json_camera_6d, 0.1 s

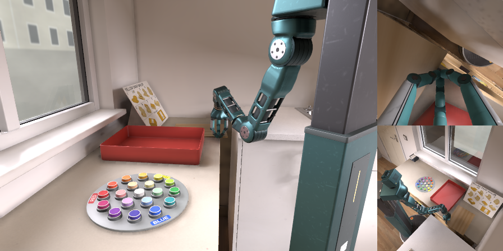R 161 51 1273, 1 96 27, -5 27 -96, 0, tips 0 -7 152, 7 4 153, -7 4 153. Base. Camera 1239, -1 -96 -27
{"arm": {"position": [0.161, 0.051, 1.273], "rotation": [0.999, 0.009, -0.052, -0.053, 0.271, -0.961], "gripper": 0.000, "thumb": [0.000, -0.007, 0.152], "index": [0.007, 0.004, 0.153], "middle": [-0.007, 0.004, 0.153]}, "base": [0.000, 0.000, 0.000]}

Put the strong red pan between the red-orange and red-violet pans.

{"arm": {"position": [0.143, 0.044, 1.302], "rotation": [0.999, 0.008, -0.047, -0.047, 0.272, -0.961], "gripper": 0.000, "thumb": [0.000, -0.003, 0.149], "index": [-0.001, -0.001, 0.148], "middle": [0.001, 0.000, 0.148]}, "base": [0.000, 0.000, 0.000]}
